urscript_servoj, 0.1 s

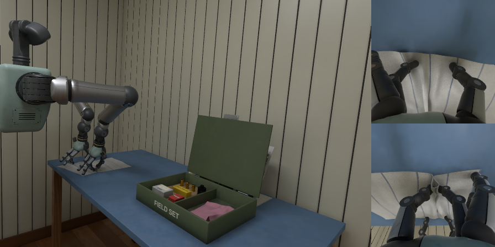R joints 92 13 -118 106 -49 -6 -5, 420 34 819, -1 24 -97, -100 -8 -1, 0, tips 0 -6 145, 23 81 143, 0 8 147, -23 87 141. L joints 98 29 -129 118 -69 -10 1, 402 228 818, -2 23 -97, 100 9 1, 64, tips 0 44 145, 23 -102 129, 0 -38 146, -23 -102 129. Torso joints 744. Base. Camera -180 -1280 1266, 70 70 -11, 71 -70 7
servoj([1.5976, 0.2355, -2.0637, 1.8536, -0.8520, -0.0965, -0.0869]) # right
rq_move(255) # right
set_thumb([0.000, -0.006, 0.145]) # right
set_index([0.023, 0.081, 0.143]) # right
set_middle([0.000, 0.008, 0.147]) # right
set_ring([-0.023, 0.087, 0.141]) # right
servoj([1.7080, 0.5124, -2.2494, 2.0576, -1.2075, -0.1720, 0.0184]) # left
rq_move(126) # left
set_thumb([0.000, 0.044, 0.145]) # left
set_index([0.023, -0.102, 0.129]) # left
set_middle([0.000, -0.038, 0.146]) # left
set_ring([-0.023, -0.102, 0.129]) # left
set_torso([0.744])
set_base([0.000, 0.000, 0.0000])

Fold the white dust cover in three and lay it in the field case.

servoj([1.5940, 0.2361, -2.0679, 1.8550, -0.8469, -0.1075, -0.0925]) # right
set_thumb([0.000, 0.027, 0.123]) # right
set_index([0.023, 0.078, 0.145]) # right
set_middle([0.000, -0.036, 0.112]) # right
set_ring([-0.023, 0.089, 0.140]) # right
servoj([1.7058, 0.5123, -2.2513, 2.0577, -1.2058, -0.1762, 0.0189]) # left
rq_move(114) # left
set_thumb([0.000, 0.042, 0.145]) # left
set_index([0.023, -0.103, 0.130]) # left
set_middle([0.000, -0.046, 0.147]) # left
